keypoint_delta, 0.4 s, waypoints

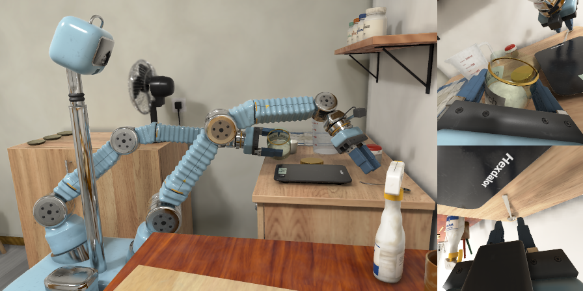R 415 287 922, 45 71 -54, 77 -1 64, 29. L 203 267 1182, 99 11 -11, -16 57 -81, 83. Camera 341, -1 22 98, 100 4 0

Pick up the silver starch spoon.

R507533494498500499499501499 L500500500502494508499505492
